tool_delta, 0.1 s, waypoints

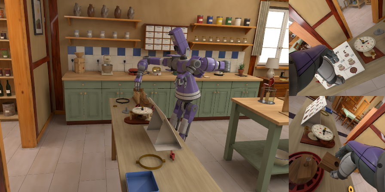R -36 555 2204, 0 100 -1, -34 -1 -94, 39, tips 15 18 124, 24 72 126, 7 73 125, -10 42 56. L 309 408 1738, 0 100 0, 96 0 26, 56, tips 15 -11 125, 24 -83 126, 6 -82 125, -10 -40 66. Base. Camera 779, 1 27 96, 100 -5 0

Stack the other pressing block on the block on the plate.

R532499480500500482486t501515497i498492498m500492498r500499500 L500499500500501500501t500500500i500500500m500500500r500500500 B500500500
